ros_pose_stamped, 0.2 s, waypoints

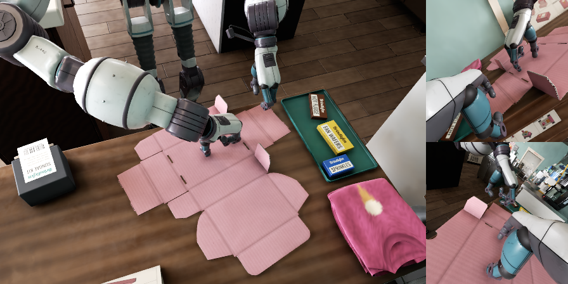R 651 -54 23, 1 1 -100, -10 99 1, 46, tips 22 12 153, 21 102 155, 8 54 91. L 555 130 38, 11 -3 -99, -98 15 -11, 25, tips 24 -27 133, 25 -89 135, 9 -54 93. Base. Camera 1097 -327 835, -48 26 -84, 42 91 4
right_pose: {position: {x: 0.6509, y: -0.0541, z: 0.0225}, orientation: {x: -0.050, y: 0.999, z: 0.005, w: 0.004}}
right_gripper: {position: 0.0459}
right_thumb: {thumb_x: 0.0216, thumb_y: 0.0118, thumb_z: 0.1525}
right_index: {index_x: 0.0212, index_y: 0.1020, index_z: 0.1546}
right_middle: {middle_x: 0.0083, middle_y: 0.0543, middle_z: 0.0914}
left_pose: {position: {x: 0.5553, y: 0.1302, z: 0.0378}, orientation: {x: -0.651, y: 0.757, z: -0.046, w: 0.031}}
left_gripper: {position: 0.0248}
left_thumb: {thumb_x: 0.0240, thumb_y: -0.0267, thumb_z: 0.1330}
left_index: {index_x: 0.0251, index_y: -0.0893, index_z: 0.1348}
left_middle: {middle_x: 0.0085, middle_y: -0.0545, middle_z: 0.0933}
base: {forward: 0.0000, left: 0.0000, turn_left: 0.000}

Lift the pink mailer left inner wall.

right_pose: {position: {x: 0.6500, y: -0.0556, z: 0.0056}, orientation: {x: -0.050, y: 0.999, z: -0.001, w: 0.002}}
right_gripper: {position: 0.0462}
right_thumb: {thumb_x: 0.0212, thumb_y: 0.0123, thumb_z: 0.1528}
right_index: {index_x: 0.0213, index_y: 0.1040, index_z: 0.1550}
right_middle: {middle_x: 0.0083, middle_y: 0.0542, middle_z: 0.0909}
left_pose: {position: {x: 0.5568, y: 0.1318, z: 0.0258}, orientation: {x: -0.657, y: 0.752, z: -0.041, w: 0.036}}
left_gripper: {position: 0.0251}
left_thumb: {thumb_x: 0.0238, thumb_y: -0.0265, thumb_z: 0.1331}
left_index: {index_x: 0.0249, index_y: -0.0897, index_z: 0.1349}
left_middle: {middle_x: 0.0085, middle_y: -0.0550, middle_z: 0.0930}
base: {forward: 0.0000, left: -0.0001, turn_left: 0.000}
